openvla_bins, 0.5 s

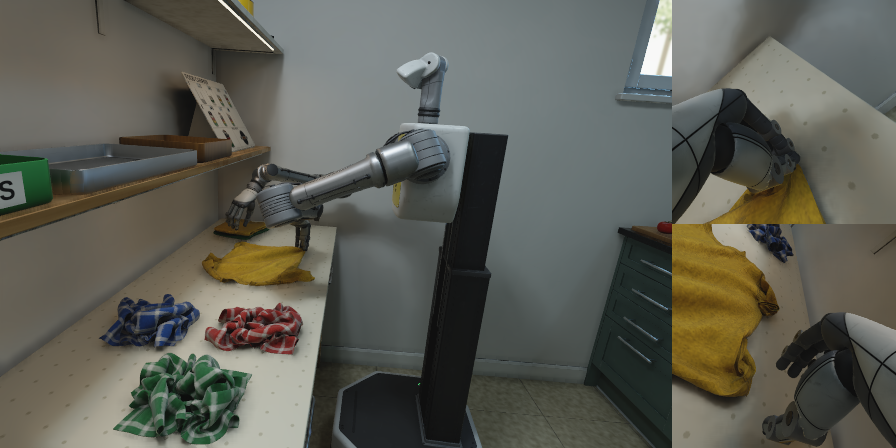R -387 3 1514, -26 94 22, -37 12 -92, 53, tips 13 16 134, 25 86 136, 7 86 135, -11 86 131. L -130 95 1479, -6 96 29, -15 28 -95, 0, tips 19 -54 131, 25 -59 137, 6 -56 136, -11 -51 132. Base. Camera 1313, 7 -96 -26

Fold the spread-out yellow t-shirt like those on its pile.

134 156 123 128 102 101 133 128 128 128 128 128 128 128 128 128 128 128 128 128 128 128 128 128 128 0 128 128 128 128 128 128 128 128 128 128 128 128 128 128 128
